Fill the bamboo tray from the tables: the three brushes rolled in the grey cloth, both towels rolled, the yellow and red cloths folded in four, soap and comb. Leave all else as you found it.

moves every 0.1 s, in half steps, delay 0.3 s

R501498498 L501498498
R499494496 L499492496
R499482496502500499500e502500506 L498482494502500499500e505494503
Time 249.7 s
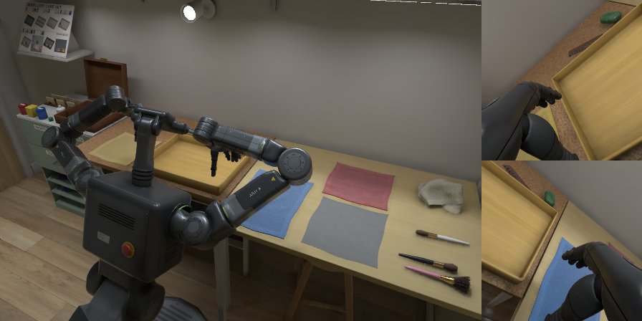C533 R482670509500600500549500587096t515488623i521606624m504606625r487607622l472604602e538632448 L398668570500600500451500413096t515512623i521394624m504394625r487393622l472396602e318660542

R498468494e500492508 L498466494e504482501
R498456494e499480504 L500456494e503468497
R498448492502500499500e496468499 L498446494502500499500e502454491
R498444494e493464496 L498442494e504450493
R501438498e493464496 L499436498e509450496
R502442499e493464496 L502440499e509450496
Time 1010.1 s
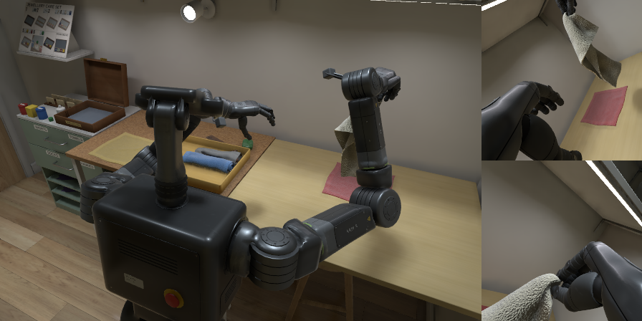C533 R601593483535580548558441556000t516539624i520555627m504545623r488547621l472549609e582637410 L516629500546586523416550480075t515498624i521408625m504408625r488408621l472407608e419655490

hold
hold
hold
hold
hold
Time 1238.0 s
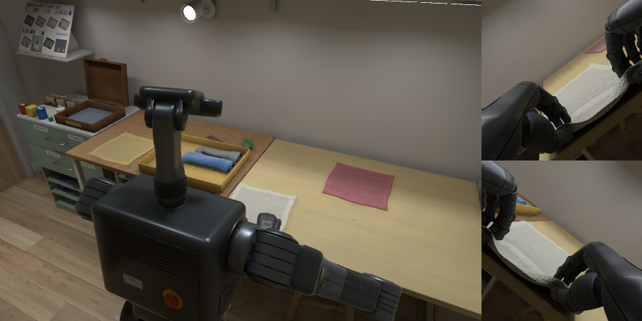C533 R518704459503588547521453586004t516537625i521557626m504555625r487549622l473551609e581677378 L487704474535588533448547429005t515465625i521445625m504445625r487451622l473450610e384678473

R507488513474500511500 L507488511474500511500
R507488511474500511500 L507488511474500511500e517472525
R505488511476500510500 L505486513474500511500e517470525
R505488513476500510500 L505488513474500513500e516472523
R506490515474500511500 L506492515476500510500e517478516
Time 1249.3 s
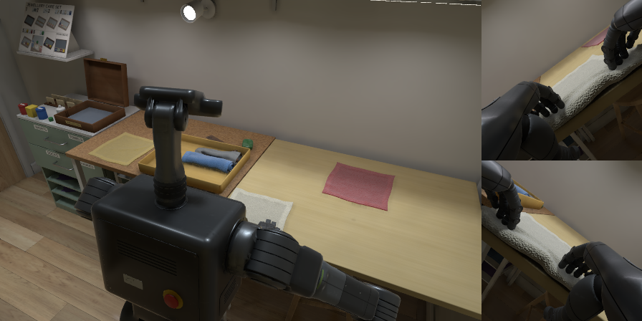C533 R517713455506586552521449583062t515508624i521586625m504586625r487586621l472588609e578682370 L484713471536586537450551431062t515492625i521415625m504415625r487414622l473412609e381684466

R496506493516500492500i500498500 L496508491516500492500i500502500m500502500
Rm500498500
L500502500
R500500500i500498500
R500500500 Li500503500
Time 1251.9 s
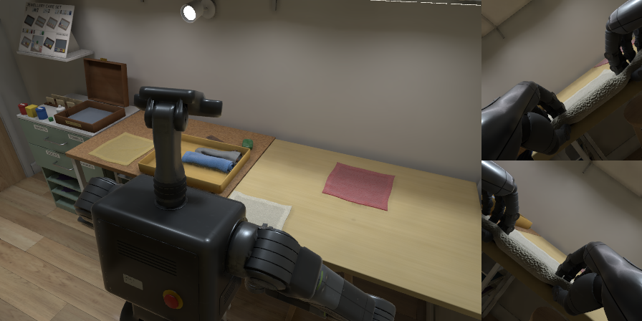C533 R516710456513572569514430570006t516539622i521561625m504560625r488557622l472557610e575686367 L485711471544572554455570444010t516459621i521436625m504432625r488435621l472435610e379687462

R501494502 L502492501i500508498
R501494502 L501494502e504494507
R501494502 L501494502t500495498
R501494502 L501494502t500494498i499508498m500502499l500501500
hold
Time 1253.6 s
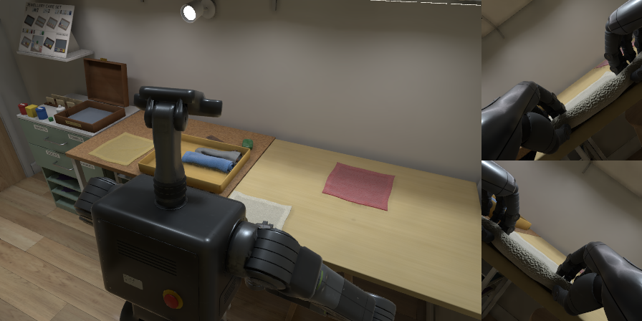C533 R516709457513572568514430570006t516539622i521560625m504560625r488556622l472557610e576686367 L486709472544572554455570444009t516459622i521437626m504433624r488435621l472438609e380686463

R504482507480500509500 L504482507479500507500
R504480509479500507500 L502482508479500507500t501493498
R504482507479500507500 L503484510482500509500i500508498l500501500
R504484509480500509500 L503482510480500509500m500502499
R507486511480500509500 L505484511478500510500t501492497e516476529
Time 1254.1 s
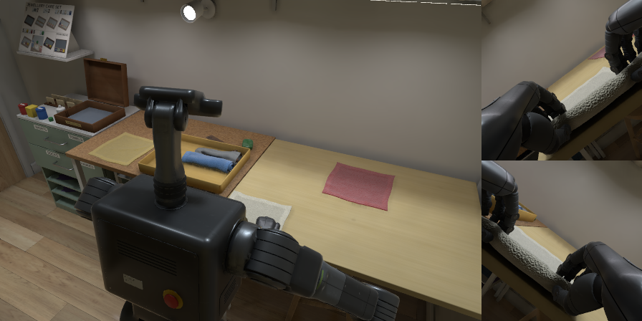C533 R517706458507582557518443580006t516539622i521560625m505560625r488556622l472557610e578682372 L486706473539582542451557435009t516460622i521437625m504434625r488435621l472438609e382684467

R507486513478500510500 L505486513476500510500t501491497
R508486514476500510500 L508486514476500512500m500502500
R508486514474500511500 L508486514474500513500
R508488514474500511500e510468532 L507488513474500511500
R507486513474500513500 L506488515474500511500i499508498l500501500
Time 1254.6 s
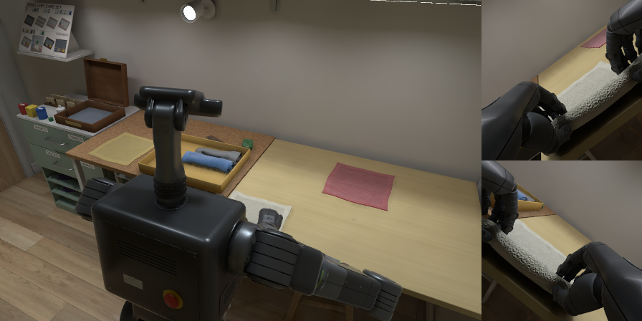C533 R518703460501591542522459589006t516539622i521560625m505559625r488556622l472557610e581678378 L487703475532591527447540426009t516460623i521438626m504435624r488435621l472439609e385679473

R505488513474500513500 L505488513476500510500
R505488513474500511500r500499500 L506488515474500513500t501490497
R508490516474500511500 L508492516474500511500m500502499
R511494518476500510500t501509497 L509494518474500511500
R511498520476500510500 L509496518476500510500t501489496i500508497m500503499l500501500e517478518
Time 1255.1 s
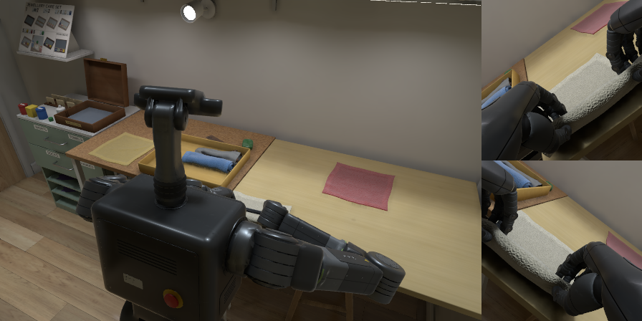C533 R520700464489598519526484595006t516538622i521559625m505559625r488556621l472557610e583670387 L489700478521598504443516419009t515461623i521439626m504435625r488435621l472439609e390672479

R509496518476500510500 L509496518476500510500
R509494518476500510500 L509496520476500510500m500502500
R509496518476500510500l500499500 L509496520476500510500
R511500520478500510500 L509500518478500510500
R509504518480500509500 L509504518482500509500
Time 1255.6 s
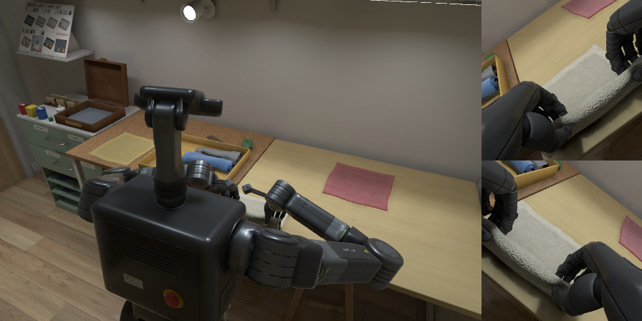C533 R522699467481598500526505596006t516538623i521559625m505559625r488555622l472557610e583667392 L491699482512598485443495418008t515461623i521440625m504436624r488436621l472440609e394668483

R511506518482500509500 L509506518482502509500
R509506518482500509500 L509506518482500509500
R509508518481500507500 L509506518482500509500
R508506516483500506500 L508506516483500506500
R504504509489500505500 L505502511
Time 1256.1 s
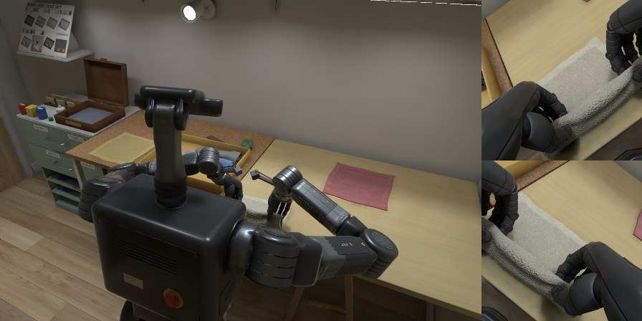C533 R525700472472594480524527593006t516538623i521559625m505559625r488555622l472556610e581665398 L493700487503594465444473422008t515461624i521440625m504436624r488436621l472441609e401666485

L501500504496500501500
R499496498
R499496498
hold
hold
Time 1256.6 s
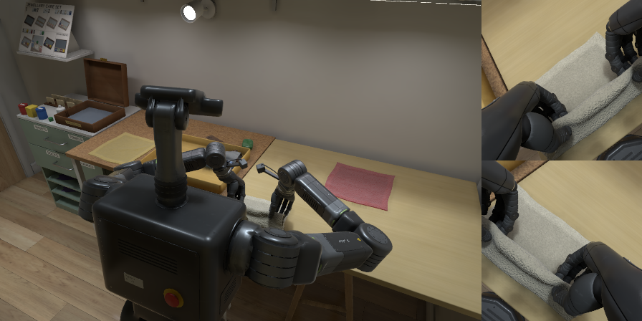C533 R526701474467590471523537590006t516538623i521558625m505559625r488555622l472556610e580664402 L495701489499590457445463425008t515461624i521440625m504436624r488436621l472441609e404665486

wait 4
R501502502 L501500502
R503504505 L502504506
R504506507 L504506507
R504506507 L504506507
R504506507e501496504 L504504507
R504506507 L504506507
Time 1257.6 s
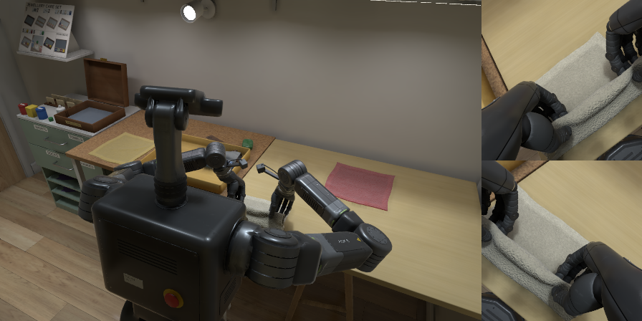C533 R526702475467590471523537590006t516538623i521558625m505559625r488555622l472556610e580664402 L495702490499590457445463425008t515461624i521440625m504436624r488436621l472441609e404665486

R506506507502500499500 L503506505502500499500
R503506505504500499500 L503508505504500499500
R503508503505500497500 L501508504506500498500
R501508504505500497500 L501508504
L501506502504500499500
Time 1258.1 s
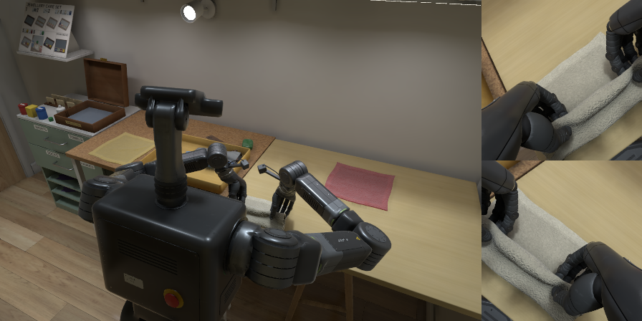C533 R527704477467590471523537590006t516538623i521558625m505559625r488555622l472556610e580664402 L496704492499590457445463425008t515461624i521440625m504436625r488436621l472441609e405666486

hold
hold
R499498498
hold
R499498498502500499500t500506498i499496499m500499500r500502500l500502500 L499498498501500498500t501492497i499505499m500500499r500499500l500498500
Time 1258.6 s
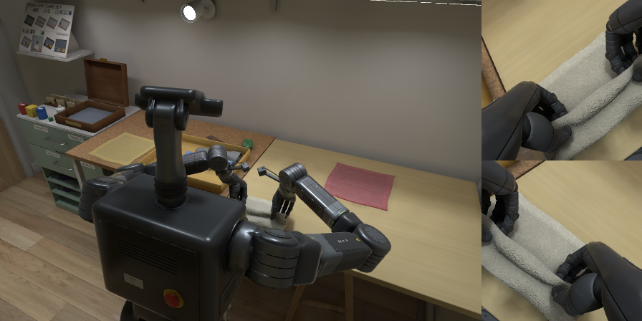C533 R528706478469591474523534591006t516538623i521558625m505559625r488555622l472556610e579665402 L497706493500592460445466423008t515461623i521440625m504436625r488436621l472441609e405667485

R500498500506500498500t500495501i500506501m499508501r499511501l498511501 L500498500503500497500t500505500i500496500m500494500r500493501l500490501
R500498500508502498500t499481502i500517501m499516501r500519501l499520501 L501498502505498497500t500519501i500485500m500487501r500487501l500483501
R501498502508502498500t499477501i500520500m500516500r500521500l499521500 L501496502507498496500t500524501i500482500m500486501r500487500
R501498502508502498500t500480501m500514500l499515499 L501498502507500494500t500522501i500484500r500491500l500487499
R501498502510500497500t500490500i500507500r500508499l502508498 L501498502507500494500t500511500i500493500l501492499
R500498500510500497500t500497500 L501498502507498496500t500503500
R500498500508500498500 L500496500509498496500
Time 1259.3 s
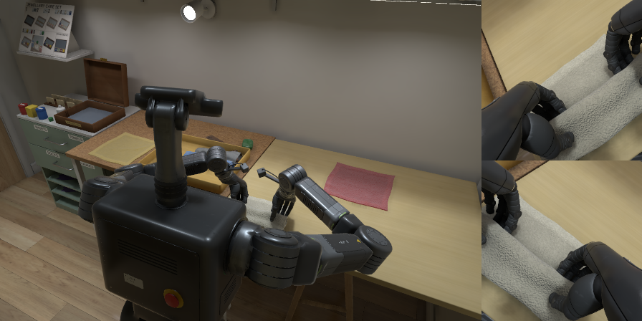C533 R528706479470593479525529592040t515520624i521575625m504574625r488575622l471576610e580666400 L497706494503593463445471422041t515480625i521424625m504423625r488423622l472424611e404667485

R500498500508502498500l500501500 L500498500507498496500
R500498500508502498500 L501498502507500494500
R500498500508502498500 L501498502507500494500e494498500
R499498502510500497500 L501498502509500496500
R499498502510500497500 L502498501507498496500
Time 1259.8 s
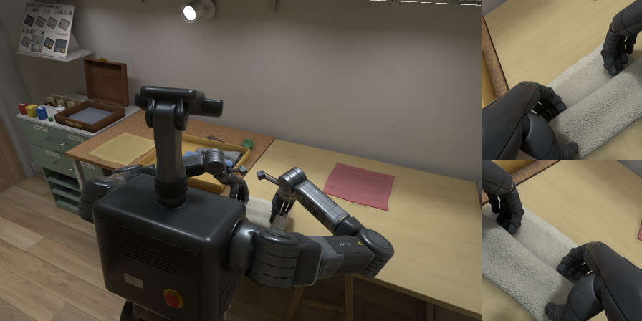C533 R529706480472595486526522594050t515514624i521580626m504579625r487580622l473582609e581666398 L498706495507595469445478420050t515486625i521420625m504421625r488421622l473418610e402668484

R500498500508502498500 L501498502507498496500
R500496500511502495500 L500498500511498493500
R500494500520500491500 L500494500520500491500
R498494501526500487500 L500494500526500489500
R498494501528500487500 L500492500528500489500
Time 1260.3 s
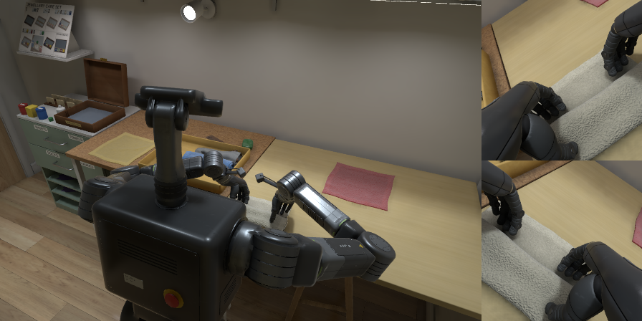C533 R529706481473596492527515595050t515514624i521580626m504579625r487580622l472582609e581667397 L498706495511596474444484418050t515486625i521420625m504421625r488421622l473418610e401668484

R498492501528500489500 L502494499528500487500
R500492500528500489500 L502492499528500487500
R500492500526500489500 L501494498526500487500
R498492501522500490500 L499490498522500490500
R498490501520500491500e501506487 L499490498520500491500
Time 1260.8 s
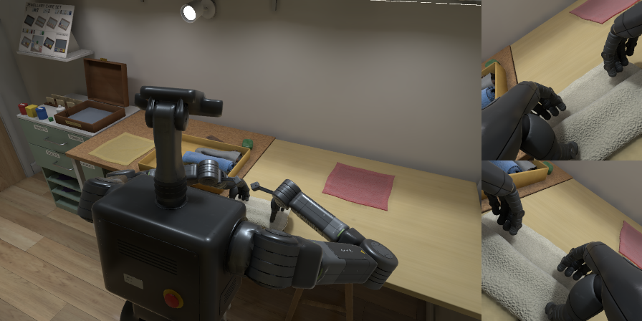C533 R529705482483598511527494596050t515514624i521580626m504579625r487580622l472582609e581670392 L499705497520598494444506417050t515486625i521420625m504421625r488421622l473418610e397671482

R498490501518500491500 L499490498518500491500
R498490499518500491500 L499492498518500491500e492506492
R498492499519500493500 L499490498519500493500
R499492498515500494500 L499492498515500494500
L499496498
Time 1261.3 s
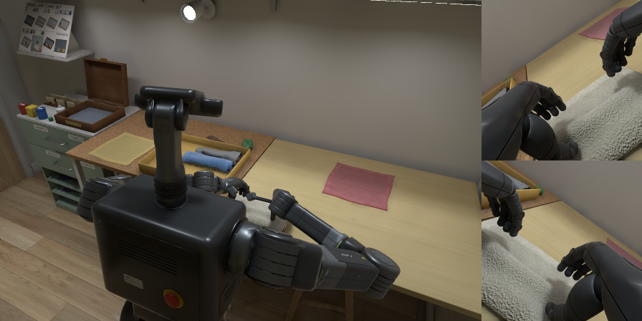C533 R529703483492595531526472592050t515514624i521580626m504579625r487580622l472582609e581673387 L500703497530594514446529421050t515486625i521420625m504421625r488421622l473418610e393675478

hold
hold
R496494491498500501500t500502500i500498500m500498500r500498500l500498500 L496494493499500502500t500498500i500503500m500502500r500502500l500501500
R493490481494500502500t500505500i500497500r500494500l500494500 L492490484495500503500t500495500i500502500m500501500r500505500l500506500
R492486477490502501500t500502500i500498500r500498500l500498500 L489486480493500506500t500498500i500502500m500502500r500501500l500500499
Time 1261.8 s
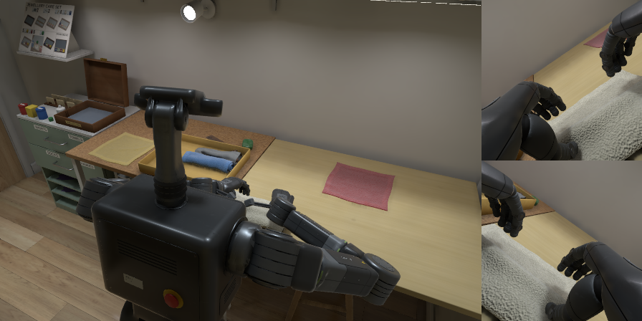C533 R530702483495592539525463590050t515514624i521580626m504579625r487580622l472582609e581674385 L500702498533592521447537424050t515486625i521420625m504421625r488421622l473418610e392676477

R492488477490502501500t500506500i500497500m500498500r500495500l500495500 L489488480491498506500l500501500
R490494478492500502500t500499500i500500499m500499500r500502500l500502500 L488494478
R487500474i500501500m500500499 L488500476495500503500
R487504474496500501500i500501500m500501500 L486504477
R485504475496500501500 L488504476496500501500
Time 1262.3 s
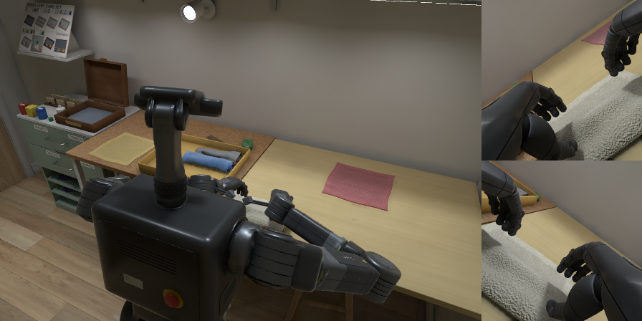C533 R528700478494594533526469592042t515519624i521576625m504577625r487575622l472577609e582673386 L497700493529594517446531421046t515483625i521422625m504423625r488422622l473420609e392675478

R487504474496500501500 L488504476
R488504476 L488504476498500501500
R491510482502500499500 L489510482502500499500
R495516489506500498500 L495516489506500498500e492506492
R496520493509500496500 L497520495507500496500e491508490
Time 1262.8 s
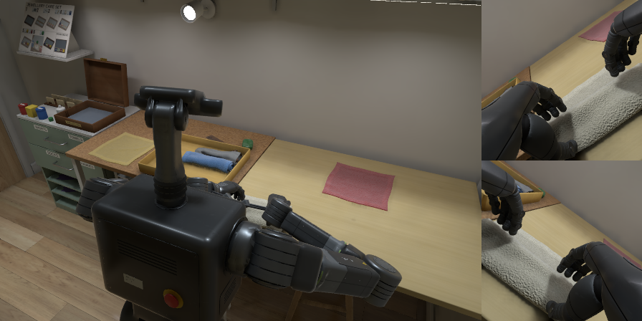C533 R525701473493595530526472593046t515516624i521577625m504578625r487578622l472580609e581674384 L495701488528595515446528421046t515483625i521422625m504423625r488422622l473421610e391676477

R497520495509500496500 L497520495509500496500e491512488
R497520495509500496500e497512488 L496522493509500496500
R498518494509500496500e497508488 L498518492509500496500
R499512496
L499502498
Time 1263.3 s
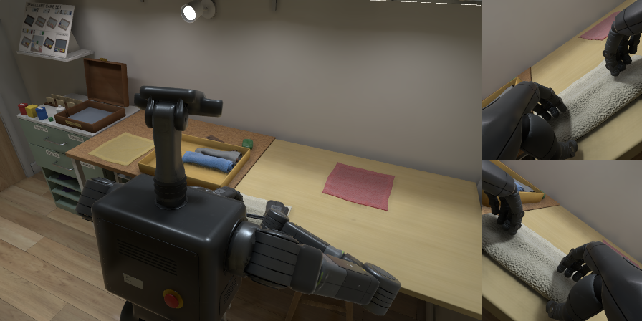C533 R524706471496593536525466591046t515516624i521577625m504578625r487578622l472580609e580678380 L493706486531593520447534423046t515483625i521422625m504423625r488422622l473421610e388679474

hold
hold
R501500502502500499500t500506500i500494500m500494500r500494500l500494500 L501502502504500499500t500495500i500506500m500506500r500506500l500504500
R502502501506500498500t500511500i500489500m500489500r500489500l500488500 L501502504506500498500t500489500i500511500m500511500r500511500l500509500
R503502503507500496500t500512500i500488500m500488500r500488500l500488500 L501504504505500497500t500488500i500512500m500512500r500512500l500510500
R503500503507500496500t500511500i500488500m500488500r500488500l500488500 L501502504505500497500t500489500i500512500m500513500r500513500l500510500
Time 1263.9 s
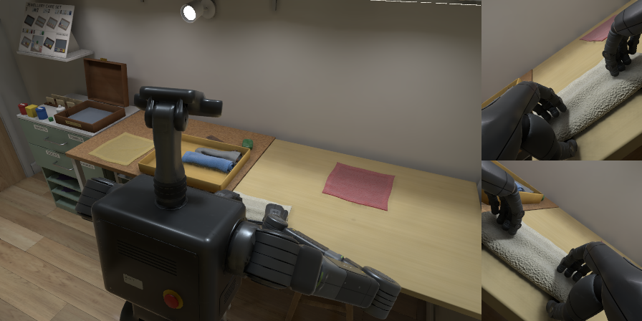C533 R524708471497592539524463590044t515517624i521576625m504577625r487577622l472579609e580678379 L493708486532592523447537424044t515482624i521423625m504424625r488423622l473421610e387680473

R501500504506500498500t500510500i500494500m500489500l500495500 L501500504507500496500t500492500i500508500m500505500r500508500l500509500
R502500501506500498500t500503500i500494500m500494500r500494500l500495500 L501500504508500498500t500495499i500504499m500502499r500507500l500508499
R505502503505500497500t500504500i500495500m500495499r500496500l500496500 L501502504508500498500t501489497i500506498m500504498r500506500l500508499
R505502503507500496500t500502499i500497499r500493500l500493500 L501502504505500497500t501486495i499508497m500506498r500506500l500506500
R505504503t500509497i499495498m500495498r500493500l500493500 L502502506505500497500t501489496m500505499
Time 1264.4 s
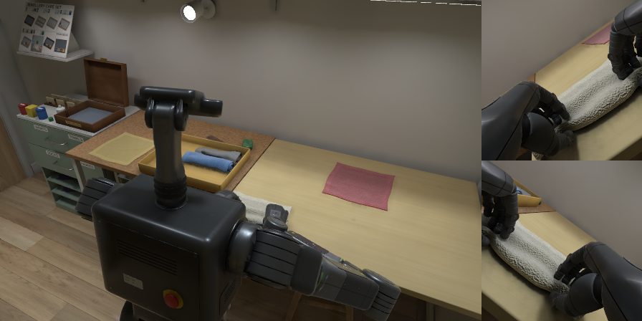C533 R524708472499590543523458588015t515532625i521562626m504562626r487562622l472564609e580679378 L494708487534590527448542426015t515468625i521438626m504438626r488438622l472435610e387681472

R505504503506502498500t500514495i499492497m500494498 L502502506505500497500r500503499
R505504505505502497500t500513496 L502502506506500498500
R505504503505502497500 L501502504506498498500
R505502503503500497500r500498499 L501502504i500505499
R504502501502500499500l500499500 Lr500501500
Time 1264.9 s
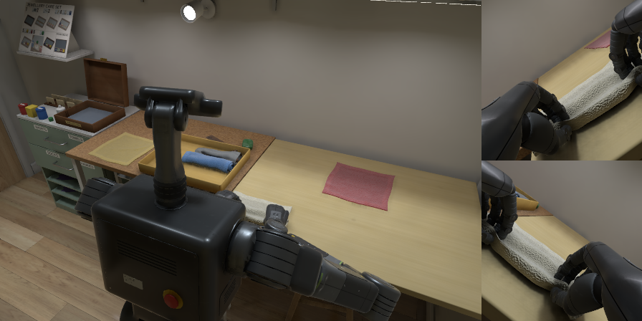C533 R525708473501588548523453585007t516537623i521559625m504558625r487555623l472556609e579680376 L495708488536588532449547428004t516461622i520442624m504441624r487444622l472442610e386682471

L499502502500500500500t501493498l500501500
Lt500492498m500503500r500502500
hold
Li500506498l500501500
Lt500491497m500503499r500502500l500501500
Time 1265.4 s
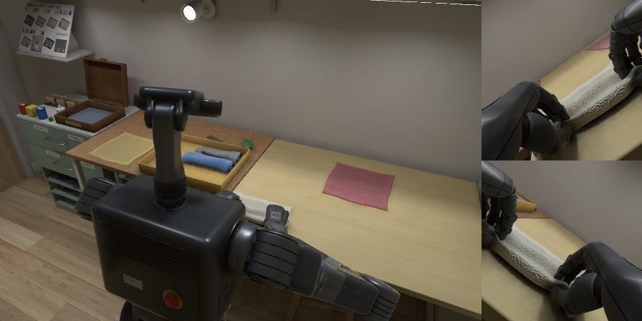C533 R525708473502586550522450584006t516537623i521559625m504558625r487554622l472555609e579681376 L495709489537586534450549429004t516461623i521442625m504442625r487444622l472443610e386683470

hold
Ll500501500
Lr500502499
Rt500509497 L499502502
hold
L499500502m501503499
R505496503492502502500 L500494506495500503500
R505488505487502505500 L502488508489500505500
R504482509485500506500 L503484510485498506500
R504482507485500506500 L504482507483498506500m500503499
R502480508485500506500 L503480505484500508500
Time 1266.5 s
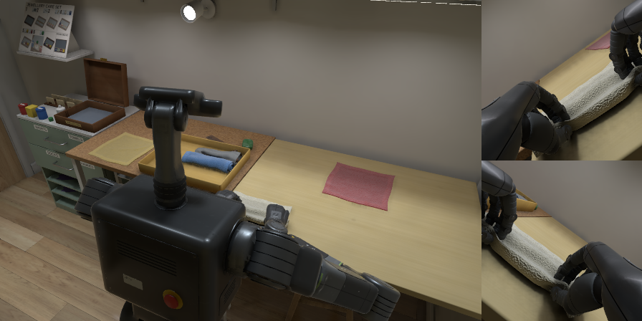C533 R526708474501588547523454586006t516537623i521559625m504558625r487554622l472555609e579680377 L495708489536588531449546428003t516461623i521443625m505442625r487446622l472445610e387682471

R502480506484500508500i500493498r500499500 L503478505484500508500
R504480509480500509500 L504480509482500509500r500501500e515470525
R505482513478500510500t500508498 L507482513478500510500t500492497e517468527
R508482514476500510500 L508482514476500510500e519468526
R508484516476500510500i500494498 L508484514476500510500t500493498i500505499e521474526
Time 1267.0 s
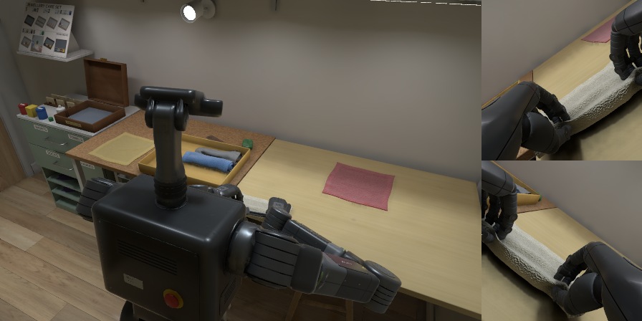C533 R526704475496593536525466591006t516537623i521559625m504557625r487553622l472555609e581677382 L496704491530593520447533422003t516461623i521443624m504443625r487446622l472445610e390678475

R508482516476500510500t500507498r500499500l500499500 L508482514476500510500
R506484515476500510500t500506498i500495498 L506484517476500510500l500501500
R508486516476500510500t500505499i499496499e502472532 L506486517476500510500t500493498r500501500
R508492516478500510500t499504499i499497499m500498500 L508494516478500510500t500495499i499503499
R508496516478500510500 L508496516480500509500t500496499m500501500
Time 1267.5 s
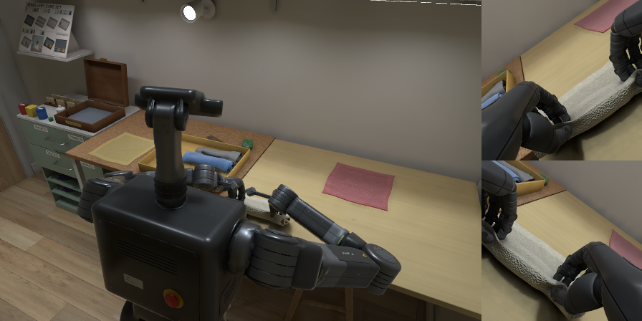C533 R528700479486598514528490596006t516536624i522558625m504557625r487552622l472554609e582669391 L498700494520598498445510417003t516462623i521444625m504444625r487447622l472445610e396670482

R508496516480500509500t500504499 L508496516480500509500t500497499i500502500r500501500l500501500
R509496518480500509500t500503499l500499500 L509494518478500510500t500498499i500501500
R509496518480500509500i500497500 L509496518480500509500t500499500
R508498516482500509500t499502500i500498500 L508500516482500509500r500501500
R508500514483500506500 L506502515483500506500t500499500
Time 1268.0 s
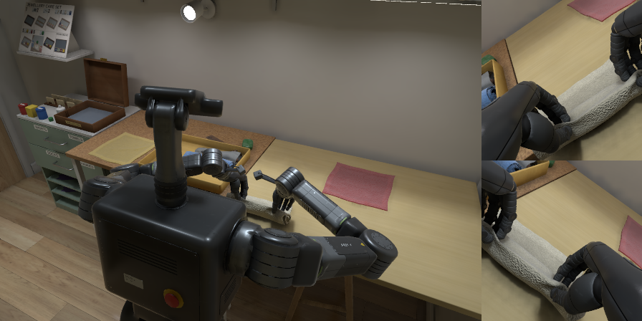C533 R530700482478597497527509596007t516535624i521558625m504556625r487552622l472554609e582665397 L500700498512597481445491417004t516463624i521444625m504444625r487448622l472446610e401667485

R508504514485500506500r500499500 L506502515485500506500t500499500
R508502514485500506500i500497499l500499500 L506502515485500506500
R508504514485500506500t500503499r500498500 L508504514486500508500
R505502513485500506500 L507502513485500506500
R504502507 L504502507l500501500
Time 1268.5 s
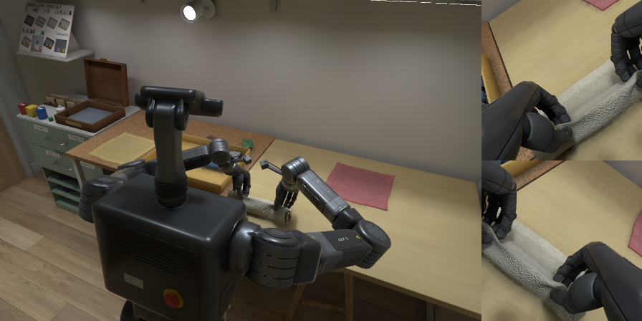C533 R532700486471594483526525593008t516534625i521558626m504556625r487551622l472553609e579663403 L501700501506594466446475420004t515463624i521444625m504444625r487449622l472447610e407664487

R501498502 L501500502
Rm500499500
hold
hold
R503498505498500501500 L502498506499500502500
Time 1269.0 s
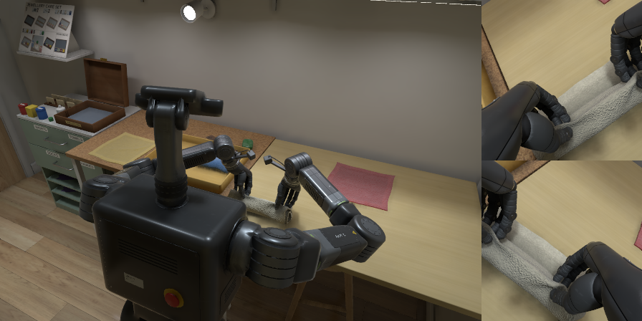C533 R533701488468591475525534591007t516534625i521557626m504556625r487550622l472552609e577662407 L503701503502591459447466422004t515464624i521444625m504444625r487449622l472448610e412663487

R507500513 L505498513
R508498516497500503500 L508498516496500501500
R508500516 L508500514
R508498514498500501500 L508498514498500501500
R506498515498500501500 L508498516499500502500
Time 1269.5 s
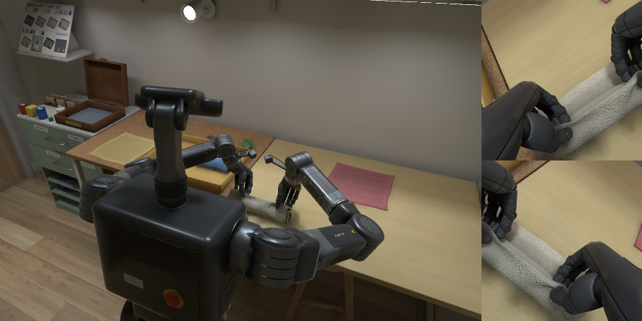C533 R534701490467591474525535590007t516534625i521557626m504555626r487550622l472552609e577662408 L503701505501591458447465423004t515464624i521444625m504444625r487449622l472448610e413663487

R505500513 L506500515
R507504513 L505504511
R507506511 L505506511
R505506511 L505506511
R505506511 L505506511
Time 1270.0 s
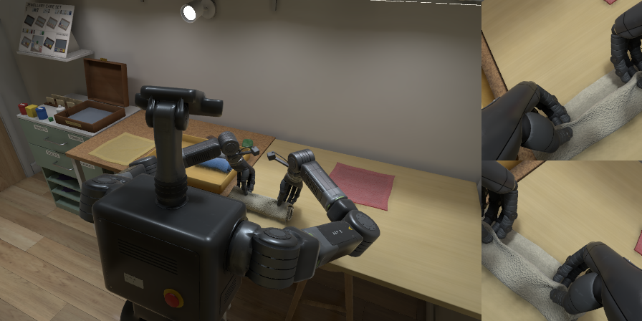C533 R536702494466590472525537590007t516534625i521557626m504555626r487550622l472552609e575661412 L506702509500590456447463424004t515464624i521444625m504444625r487449622l472448610e418662488

R504506509 L504508509
R506506507 L504508507501500498500
R503508505503500497500 L503508505503500497500
R503510505505500497500 L502508506506500498500
R501508504 L501508504506500498500
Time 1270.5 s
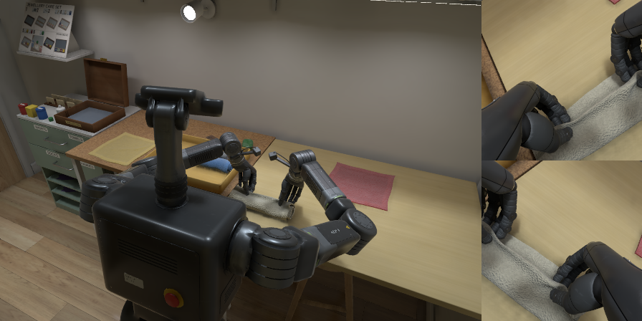C533 R538703496466590472525537590007t516534625i521557626m504555626r487550622l472552609e573662413 L507703512500590456447463424004t515464624i521444625m504444625r487449622l472448610e420662488

R502504501504500499500
hold
hold
hold
hold
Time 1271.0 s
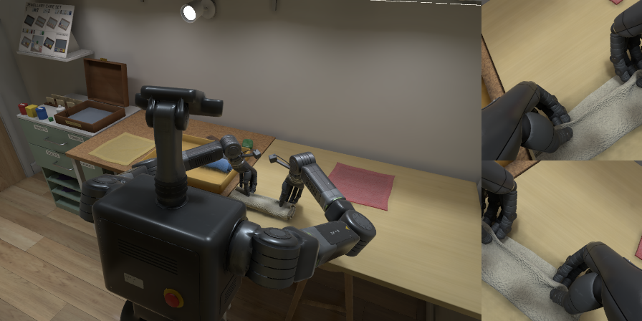C533 R539706498468591475525534591007t516534625i521557626m504556626r487550622l472552609e573663413 L508706513502591459447466423004t515464624i521444625m504444625r487449622l472448610e419663487

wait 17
R498498501506500498500t499502500i500499500m501500500r500502500l500501500 L500500500505500497500t500501500i500499501m500499501r500499500l500498500
R498498501509500496500t499495500i500507501m500508501r500510501l499509502 L501498502511500495500t499508500i500492501m499491501r500490501l499492501
R498498501513500495500t499485500i500517500m500515500r500520501l499520502 L501498502513500493500t499517500i500482501m499481501r500482501l499481501
R499498498515500494500t499481499i500520499m500518499r500523500l500525500e511500485 L500496500513500493500t500520500i500479500m500484500r500472500l500478500e484500500
R498498501515502496500t500484499m500515499r500521499l501518499 L500500500513500493500m500484500r500480499l501480499
R498498501515502496500m500511499 L500498500514498492500t500510499i500492499l501488499
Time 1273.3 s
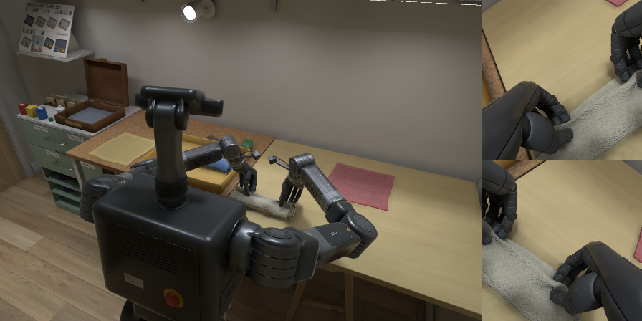C533 R539706498470593480526528592018t515530625i521564626m504562626r487559622l471560611e574663411 L508706514505593464446472421019t515470625i521437626m504436626r487441623l471440610e418664487

R498498501514500496500t500497500i500503500m500506500l501506499 L502500499514500492500t500506499l501493499
R498498501515500494500 L500498500514500492500t499504500
R498496501518500491500 L500496500518500491500
R500494500524500490500 L500494500524500490500
R500490500528500489500 L500492500528500487500
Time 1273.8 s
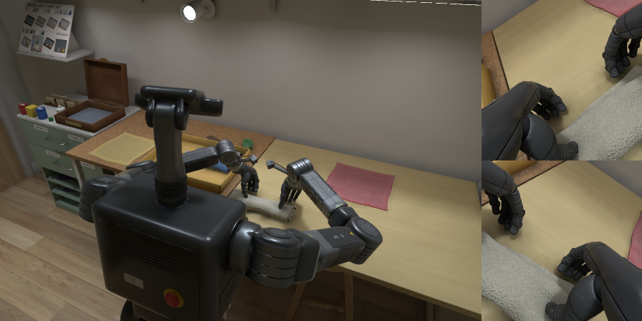C533 R539706499473596491527517595050t515514624i521579625m504579625r487579622l473580610e576664408 L509706515510596474445484418051t515486624i521421625m504421626r487421622l472419609e414665486

R498492501528500489500 L500492500528500487500
R498494501528500487500 L502492499528500487500t500499500
R498494501528500487500 L502494499528500489500
R500492500526500489500 L500492500524500490500t500498500
R498492499522500490500t500501500 L499492498520500491500t500498500
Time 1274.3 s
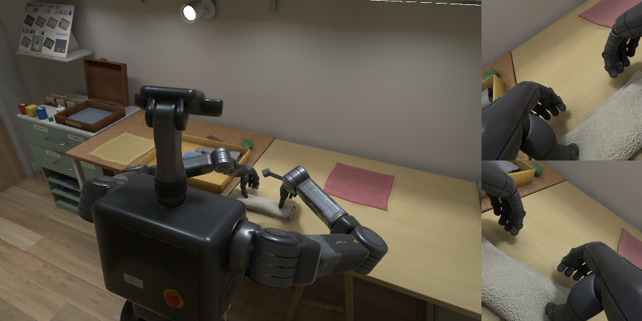C533 R539705501484598513528491596050t515514624i521579625m504579625r487580622l473582609e578668401 L510705516521598496444509417053t515488624i521421625m504420626r487421622l472418609e408669484

R498490501518500491500 L499490498518500491500t500498500
R498490501518500491500 L499490498518500491500e488510493
R500490500519500493500 L499490498518500491500e490508494
R498492499517500494500 L499492498516500492500
R498492499511500495500 L501494496511500495500
